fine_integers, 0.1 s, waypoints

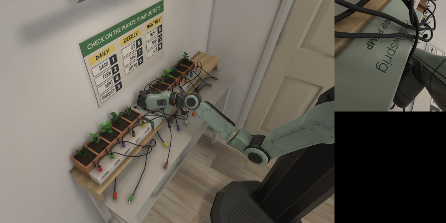R 373 -685 170, 2 -98 -19, 100 2 0, 4, tips 22 40 128, 24 73 130, 8 52 88, -14 49 77. Base. Camera 733 49 884, -39 -57 -72, -83 56 0
37345,-68538,16953,13288,13549,-10973,356,2212,3970,12814,2417,7301,13021,762,5171,8764,-1356,4929,7673,0,0,0

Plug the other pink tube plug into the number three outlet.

37334,-68297,16974,13257,13481,-10953,759,2214,3777,12870,2354,7519,13036,820,5247,9013,-1355,4864,7970,0,1,-1
